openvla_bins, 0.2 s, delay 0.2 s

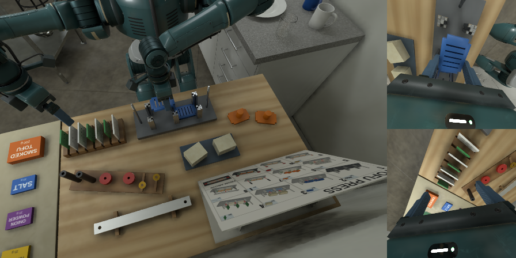R -400 -47 535, 0 45 89, 88 43 -22, 110. L -98 -101 664, 2 45 89, -27 -86 43, 55. Base. Camera 669, -1 -45 -89

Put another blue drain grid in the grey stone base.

128 128 128 128 128 128 255 128 128 128 128 128 128 105 128 128 128
